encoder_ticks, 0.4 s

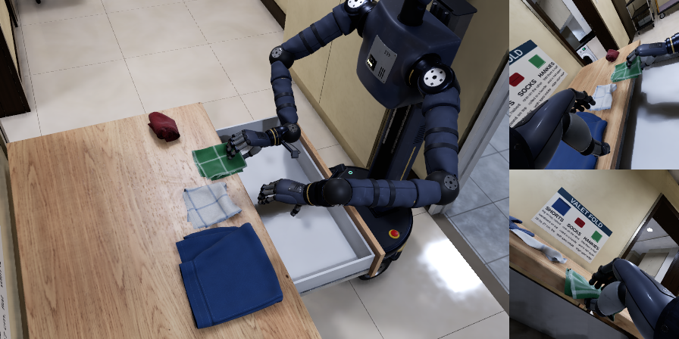R joints 53 16 -97 84 -39 -77 108, 627 1 812, 79 0 -62, 62 0 79, 23, tips 15 28 124, 21 66 126, 4 66 125, -12 66 122, -27 68 109. L joints 52 58 -43 82 102 -59 -44, 614 318 933, 17 -20 -97, -62 74 -26, 80, tips 15 1 124, 21 -94 125, 4 -94 126, -12 -95 121, -27 -94 107. Torso joints 653. Base. Camera 1085 1075 2046, -30 -60 -74, -92 38 6
2652,2225,947,3008,1609,1171,3277,23,15,28,124,21,66,126,4,66,125,-12,66,122,-27,68,109,2637,2709,1559,2976,3212,1382,1553,80,15,1,124,21,-94,125,4,-94,126,-12,-95,121,-27,-94,107,653,0,0,2048

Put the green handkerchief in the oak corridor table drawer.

2647,2229,947,3025,1605,1159,3270,10,15,34,124,21,57,126,4,59,125,-12,58,122,-28,60,109,2637,2709,1559,2976,3212,1382,1553,80,15,1,124,21,-94,125,4,-94,125,-12,-94,122,-28,-96,107,653,0,0,2048
